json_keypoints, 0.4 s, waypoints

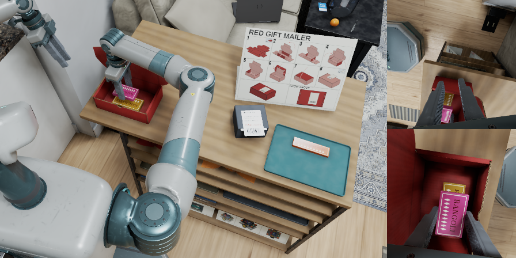R 641 67 952, 0 0 -100, -99 13 0, 54. L 664 300 1041, -4 -34 -94, 97 20 -12, 29. Base. Camera -106 -340 2003, 51 9 -85, 21 -98 3
{"right": {"points": [641.2, 66.8, 1072.4, 678.0, 61.6, 952.4, 604.5, 71.6, 952.4]}, "left": {"points": [669.4, 340.6, 1153.6, 687.8, 304.6, 1038.0, 640.3, 294.9, 1043.8]}, "base": [0.0, 0.0, 0.000]}

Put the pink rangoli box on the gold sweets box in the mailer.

{"right": {"points": [640.8, 66.9, 1016.0, 674.9, 62.2, 896.1, 607.3, 71.4, 896.0]}, "left": {"points": [669.8, 340.4, 1153.4, 688.1, 304.6, 1037.7, 640.7, 294.9, 1043.5]}, "base": [-0.2, 0.0, 0.000]}
